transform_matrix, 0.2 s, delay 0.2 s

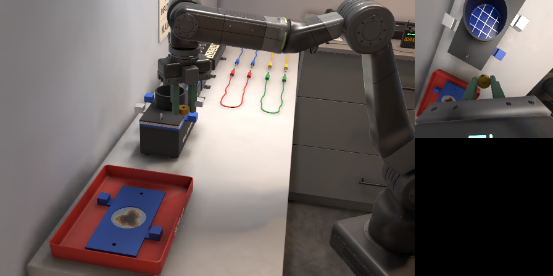R 285 527 998, 0 -1 -100, 8 -100 1, 29. Base. Camera -682 848 1483, 81 -32 -48, -35 -94 5
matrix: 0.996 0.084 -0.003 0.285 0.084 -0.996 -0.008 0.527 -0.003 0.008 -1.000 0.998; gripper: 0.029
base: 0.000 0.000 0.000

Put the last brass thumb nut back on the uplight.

matrix: 0.685 0.729 -0.001 0.324 0.729 -0.685 -0.006 0.557 -0.005 0.004 -1.000 0.992; gripper: 0.000
